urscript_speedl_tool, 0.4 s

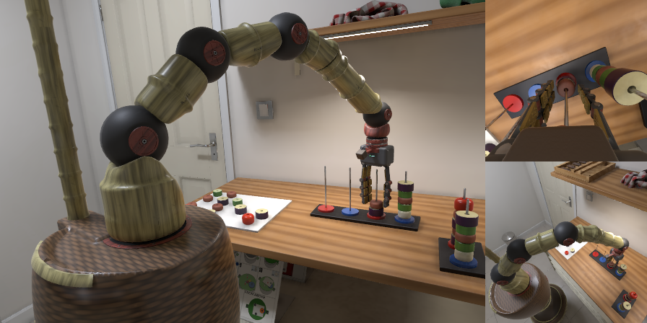R 408 407 1050, 1 100 0, 63 0 -78, 54. Base. Camera 482, -2 23 97, 100 8 0

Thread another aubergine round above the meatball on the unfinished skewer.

speedl(in_tool([0.002, 0.000, -0.134, 0.00, 0.00, 0.00]), a=5)
rq_move(151)
set_base([0.000, 0.000, 0.000])
